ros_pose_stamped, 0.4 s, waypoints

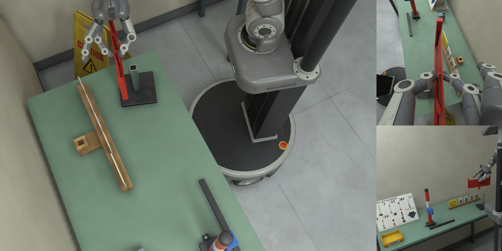R 551 30 321, 8 61 -79, 100 -4 6, 4, tips 0 -14 175, 30 95 176, 0 13 177, -30 95 176. Base. Camera 483 737 1310, -10 -39 -92, -98 20 2
pose: {position: {x: 0.5507, y: 0.0302, z: 0.3207}, orientation: {x: -0.676, y: -0.660, z: -0.256, w: 0.204}}
gripper: {position: 0.0035}
thumb: {thumb_x: 0.0000, thumb_y: -0.0142, thumb_z: 0.1746}
index: {index_x: 0.0303, index_y: 0.0954, index_z: 0.1759}
middle: {middle_x: 0.0000, middle_y: 0.0126, middle_z: 0.1773}
ring: {ring_x: -0.0303, ring_y: 0.0947, ring_z: 0.1760}
base: {forward: 0.0000, left: 0.0000, turn_left: 0.000}

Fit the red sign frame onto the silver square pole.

pose: {position: {x: 0.5113, y: -0.0033, z: 0.2974}, orientation: {x: -0.686, y: -0.651, z: -0.253, w: 0.202}}
gripper: {position: 0.0000}
thumb: {thumb_x: 0.0000, thumb_y: 0.0151, thumb_z: 0.1578}
index: {index_x: 0.0303, index_y: 0.0942, index_z: 0.1763}
middle: {middle_x: 0.0000, middle_y: -0.0334, middle_z: 0.1464}
ring: {ring_x: -0.0303, ring_y: 0.0948, ring_z: 0.1759}
base: {forward: 0.0002, left: 0.0000, turn_left: 0.000}
